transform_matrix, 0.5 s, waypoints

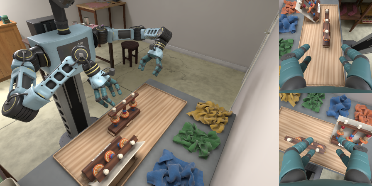R 511 -117 272, 48 17 -86, 34 -94 0, 60, tips 19 -38 131, 19 38 131, -19 38 131, -19 -38 131. L 488 197 256, 0 -67 -75, -100 0 -1, 79, tips 19 48 131, 19 -47 131, -19 -48 131, -19 47 131. Base. Camera 910 -486 736, -45 64 -63, 81 59 2
right matrix: 0.808 0.337 0.484 0.511 0.290 -0.942 0.172 -0.117 0.514 0.001 -0.858 0.272; gripper: 0.060; thumb: 0.019 -0.038 0.131; index: 0.019 0.038 0.131; middle: -0.019 0.038 0.131; ring: -0.019 -0.038 0.131
left matrix: -0.007 -1.000 0.001 0.488 -0.746 0.005 -0.666 0.197 0.666 -0.005 -0.746 0.256; gripper: 0.079; thumb: 0.019 0.048 0.131; index: 0.019 -0.047 0.131; middle: -0.019 -0.048 0.131; ring: -0.019 0.047 0.131
base: 0.000 0.000 0.000

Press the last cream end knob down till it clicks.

right matrix: 0.809 0.333 0.485 0.511 0.289 -0.943 0.166 -0.117 0.512 0.005 -0.859 0.272; gripper: 0.059
left matrix: -0.001 -1.000 -0.004 0.483 -0.747 0.003 -0.665 0.239 0.665 0.002 -0.747 0.268; index: 0.019 -0.048 0.131; ring: -0.019 0.048 0.131
